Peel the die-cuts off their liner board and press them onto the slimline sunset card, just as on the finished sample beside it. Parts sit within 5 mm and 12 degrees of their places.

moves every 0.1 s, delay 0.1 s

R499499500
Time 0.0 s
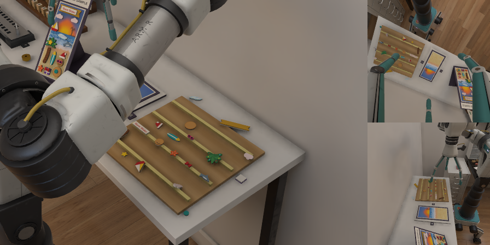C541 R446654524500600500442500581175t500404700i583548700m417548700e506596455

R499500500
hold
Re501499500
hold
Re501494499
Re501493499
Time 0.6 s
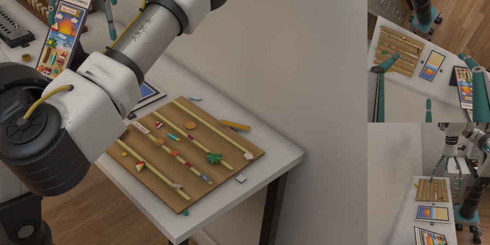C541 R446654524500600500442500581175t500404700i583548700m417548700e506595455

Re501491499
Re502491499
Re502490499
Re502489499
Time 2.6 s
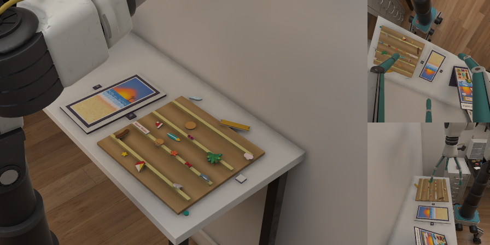C541 R446654524500600500442500581175t500404700i583548700m417548700e508575456

Re501489501
R499498500e500491502
Re500492501
Re500496501
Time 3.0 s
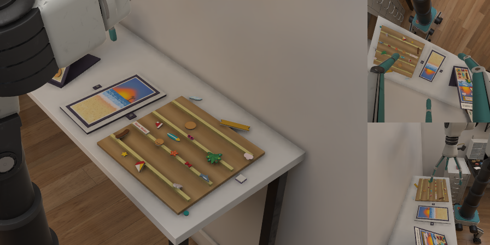C541 R446654524500600500442500581175t500404700i583548700m417548700e508571456

hold
hold
hold
hold
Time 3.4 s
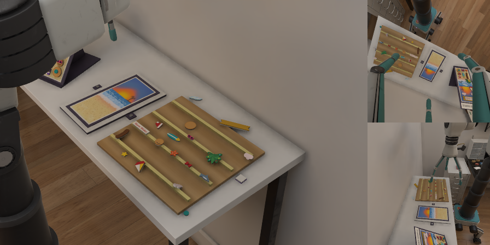C541 R446654524500600500442500581175t500404700i583548700m417548700e508571456

hold
R499499499
R500499498 B500502500
R502499497 B499503500
R503499497 B498505500
R503499496 B498506500
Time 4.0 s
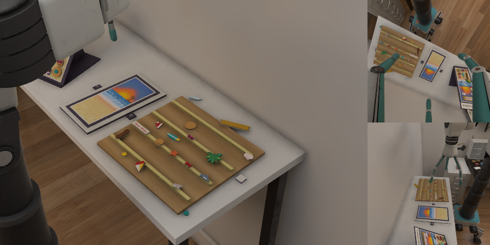C541 R446654523500600500442500581175t500404700i583548700m417548700e508571456

R505499495 B498507500
R507499494 B498508500
R509499493 B498509500
R509499491 B497511500
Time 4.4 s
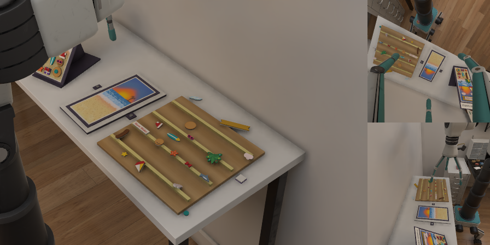C541 R446654524500600500442500581175t500404700i583548700m417548700e508571457

R510499491 B496512500
R511499490 B496513500
R512499489 B497513501
R514500488 B496514501
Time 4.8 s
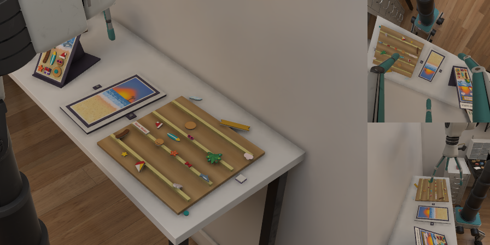C541 R445654524500600500442500581175t500404700i583548700m417548700e507571457

R515500487 B496514500
R515499486e514495484 B496515500
R515499486e514496484 B496516500
R516499486 B495516500
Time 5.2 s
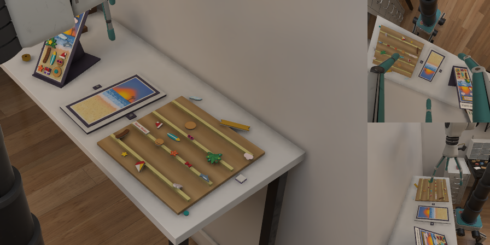C541 R446654524500600500442499581175t500404700i583548700m417548700e506570456

R516499486 B495516500
R516499486 B495517500
R517499486 B496517500
R516500486 B496516500
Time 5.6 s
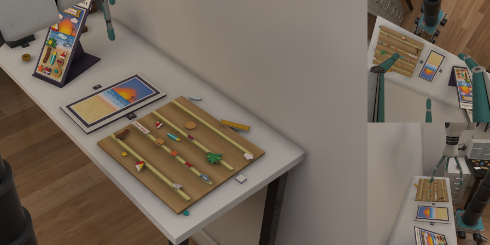C541 R445654524500600500441499581175t500404700i583548700m417548700e505570455

R516500486 B496515501
R516499486 B495515501
R515499486 B496515500
R514499487 B496515500
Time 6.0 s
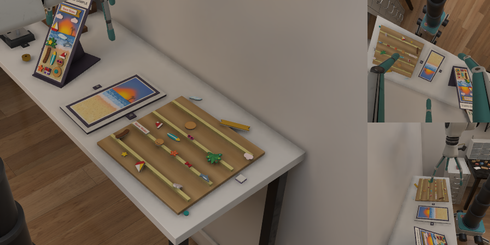C541 R445654524500600500441499581175t500404700i583548700m417548700e504570454

R514499488 B496514500
R513499490 B496513500
R512499489 B497512500
R511499490 B497511500
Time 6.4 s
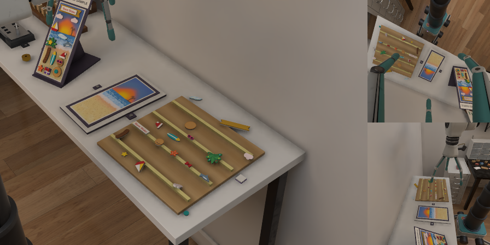C541 R445654524500600500441500581175t500404700i583548700m417548700e502570452

R510499491 B497510500
R509499492 B498509500
R507499493 B498507500
R506499494 B498506500
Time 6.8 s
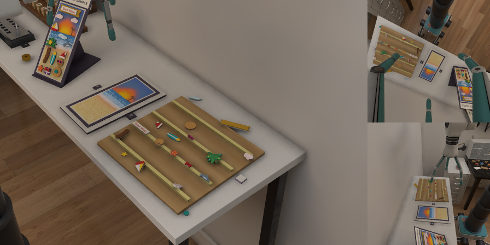C541 R446654524500600500441500581175t500404700i583548700m417548700e501570451

R505499495 B499505500
R503499496 B499504500
hold
R500500499
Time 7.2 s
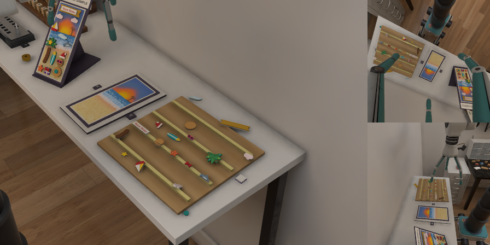C541 R446654523500600500441500581175t500404700i583548700m417548700e501570450

hold
hold
hold
hold
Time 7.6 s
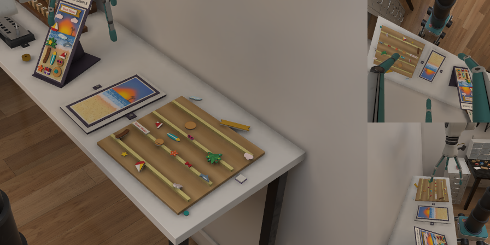C541 R447654523500600500441500581175t500404700i583548700m417548700e501570450

hold
R505501497
R514503491
R530507481
R545511472
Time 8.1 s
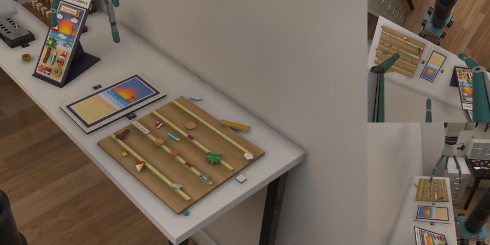C541 R450655521500600500441500581175t500404700i583548700m417548700e503571446

R557515466
R564516463e518507438
R566517461
R566516461
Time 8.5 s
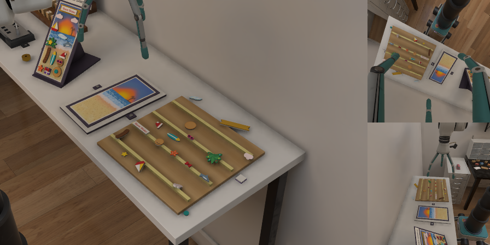C541 R470660510499600500441499581175t500404700i583548700m417548700e509573427

R564516462
R561516463
R549513470
R535509479
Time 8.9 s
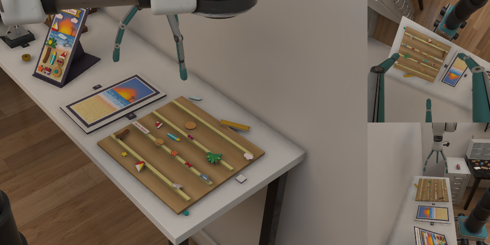C541 R490666498499600500441499581175t500404700i583548700m417548700e511577410

R519504488
hold
hold
hold
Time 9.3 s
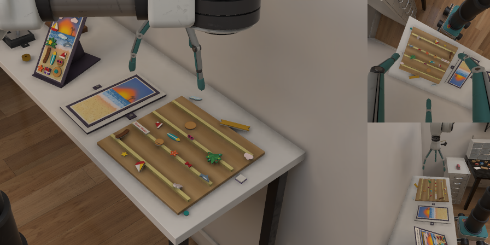C541 R495667495500600500441500581175t500404700i583548700m417548700e511577406

hold
hold
hold
R497498501
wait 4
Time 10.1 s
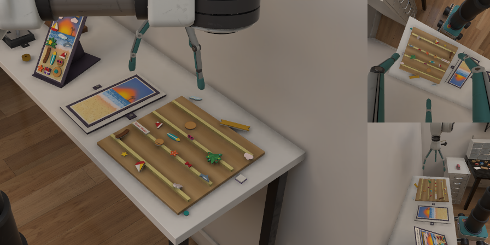C541 R495667495500600500441500581175t500404700i583548700m417548700e511577406

R500505498e500501496
R503515495502500501500e500505490
R509532490504500503500
R515548485506500504500
R518561481508500505500
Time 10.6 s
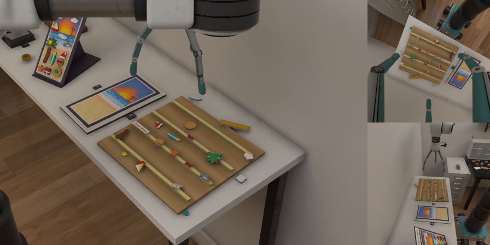C541 R497673493498600502441497581175t500404700i583548700m417548700e510581402

R520567479509500506500
R520570478509500506500
R521571478509500506500e491533471
R521570478509500506500e491529476
